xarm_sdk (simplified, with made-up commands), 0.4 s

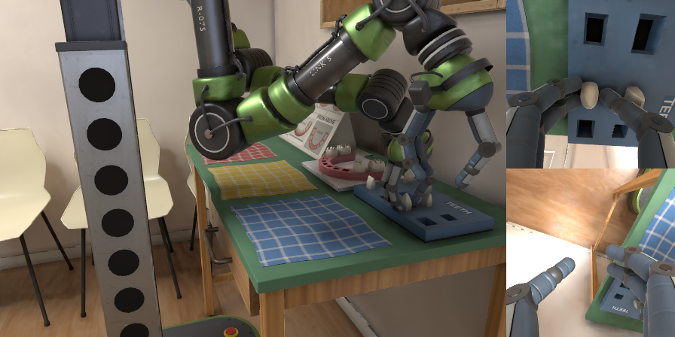R 334 -496 972, 0 0 -100, -42 91 0, 35, tips 0 -26 145, 12 25 146, -12 26 146. L 461 -267 824, 0 0 -100, 100 -2 0, 19, tips 0 19 146, 12 -18 147, -12 -17 147. Base. Camera -52 -913 1147, 26 92 -30, 96 -28 -4
right.set_servo_cartesian([334.0, -496.1, 972.1, -180.0, -0.3, -155.0])
right.set_gripper_position(235)
right.move_thumb(0.0, -26.5, 144.9)
right.move_index(11.5, 25.4, 146.4)
right.move_middle(-11.5, 25.6, 146.2)
left.set_servo_cartesian([461.1, -267.2, 824.4, 179.8, 0.1, 89.1])
left.set_gripper_position(130)
left.move_thumb(0.0, 18.8, 145.5)
left.move_index(11.5, -18.2, 146.7)
left.move_middle(-11.5, -17.0, 146.9)
base.move(0.0, 0.0, 0.0)

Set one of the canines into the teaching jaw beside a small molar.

right.set_servo_cartesian([334.1, -496.1, 972.1, -180.0, -0.3, -155.0])
right.set_gripper_position(234)
right.move_thumb(0.0, -26.6, 144.9)
right.move_index(11.5, 25.5, 146.4)
right.move_middle(-11.5, 25.8, 146.1)
left.set_gripper_position(0)
left.move_thumb(0.0, 15.7, 145.7)
left.move_index(11.5, -14.9, 146.9)
left.move_middle(-11.5, -12.9, 147.2)
base.move(-0.1, 0.0, 0.0)
